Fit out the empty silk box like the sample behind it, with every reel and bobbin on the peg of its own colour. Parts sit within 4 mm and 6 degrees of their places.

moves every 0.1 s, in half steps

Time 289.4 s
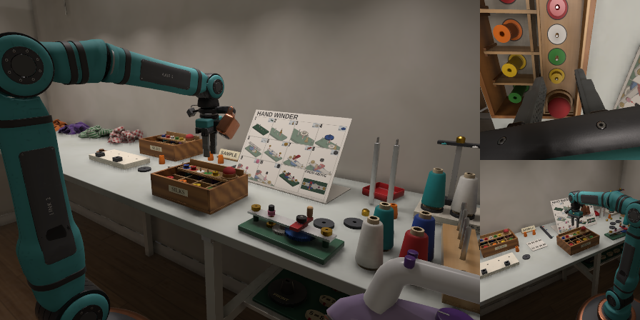C515 R478568522499600500540500591039

R621494415499450498500
R622498414499450498500
R622498414499448498500
R622500414499448498500
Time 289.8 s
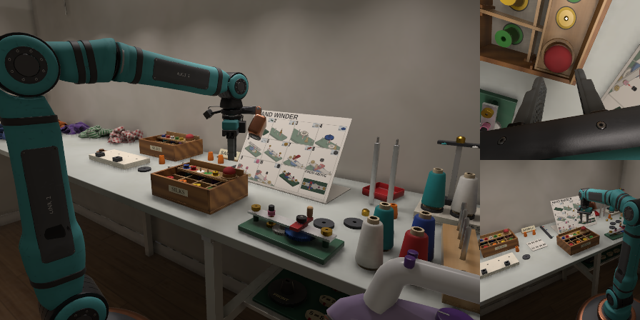C515 R500567507500600500510500600039

R622500414499448498500
R621500415499450498500
R621500415499450498500
R622500414499450498500
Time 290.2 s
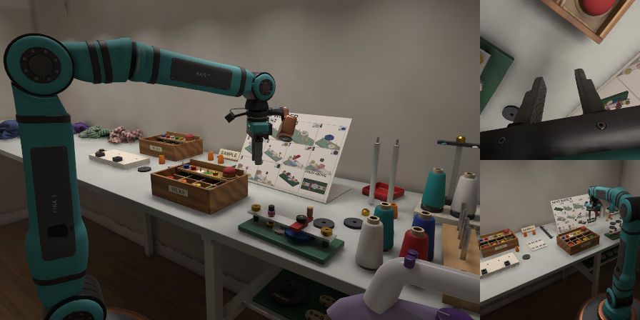C515 R519567493500600500481499598039

R622500414499448498500
R622500414499448498500
R621500415499448498500
R621500415499448498500
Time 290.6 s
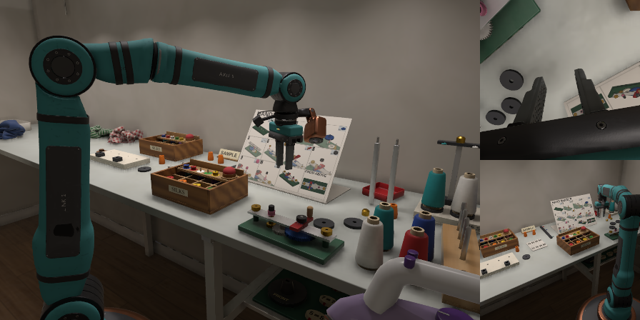C515 R539567480500600501454499589039

R621500415499448498500
R621498415499450498500
R621498415500450500500
R619498416500450500500
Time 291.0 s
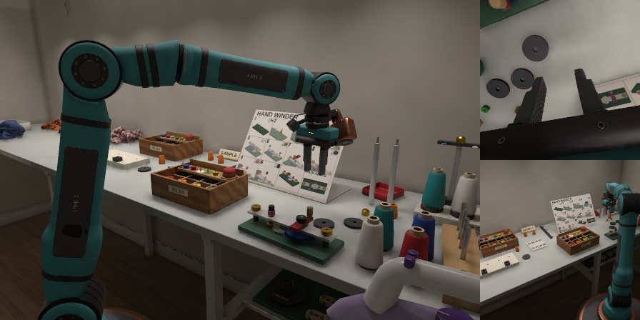C515 R558567466500600501431499572039

R620500417497448499500
R620502417499448498500
R620508417499450498500
R620512417499450498500
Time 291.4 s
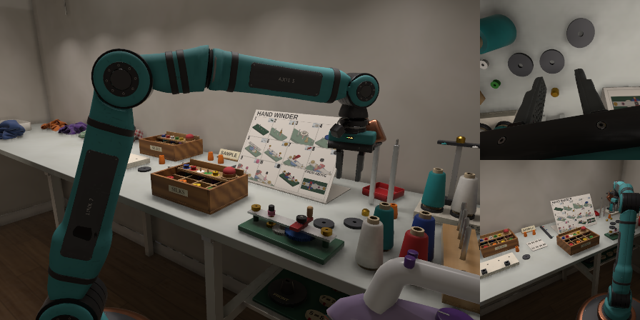C515 R578568452500600501413499550039

R617520417499450498500
R614526420499450498500
R613538421500452500500
R609548423500454500500
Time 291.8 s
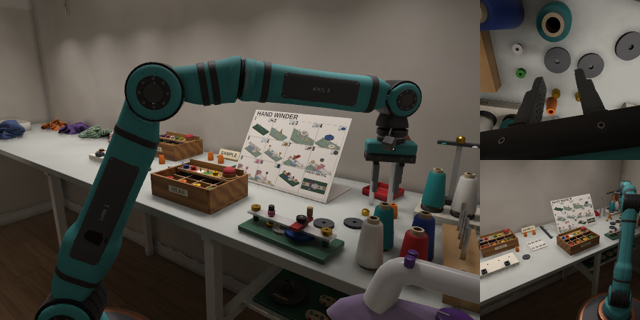C515 R597573439500600501403499524039

R603564428497456499500
R589576437499460498500
R564576454499472498500
R538566472500482500500
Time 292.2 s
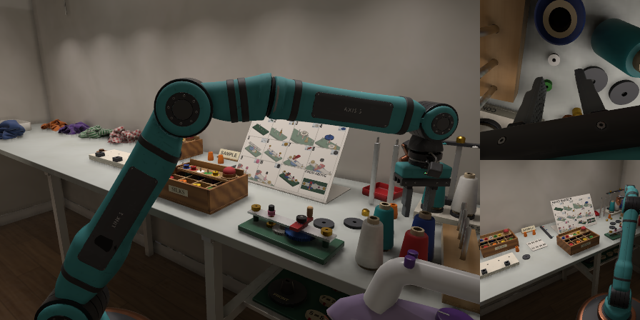C515 R611585429500600500400500503039

R516542487
R504520496
hold
hold
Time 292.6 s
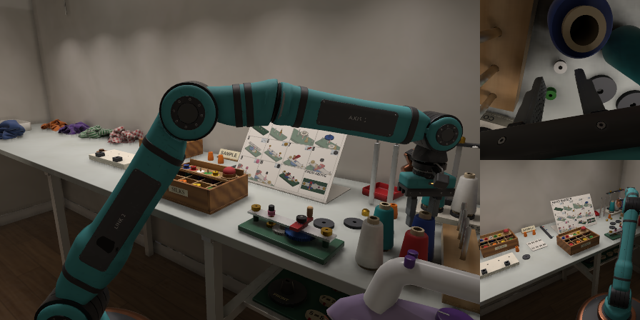C515 R613589428499600500400499501039

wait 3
R496496502
hold
R495494503
hold
R496496502
